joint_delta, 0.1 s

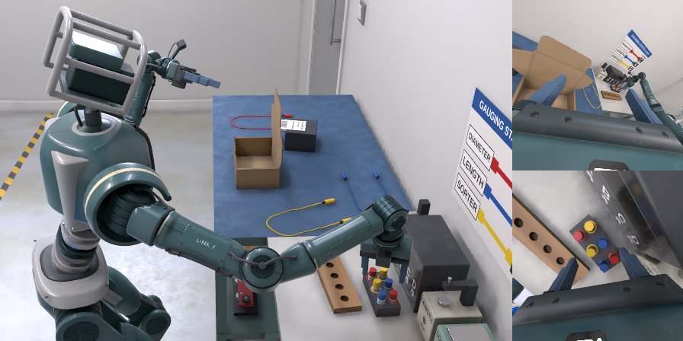R joints 67 44 -38 57 -117 98 -45, 593 -432 90, 18 13 -98, 72 -70 4, 76. L joints 25 40 30 126 -89 83 15, 426 287 325, 71 -68 -19, -57 -71 42, 110. Torso joints 364. Base. Camera -139 -1263 1003, 36 78 -51, 91 -41 2

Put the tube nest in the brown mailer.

R532478474451499514398500 B500500500
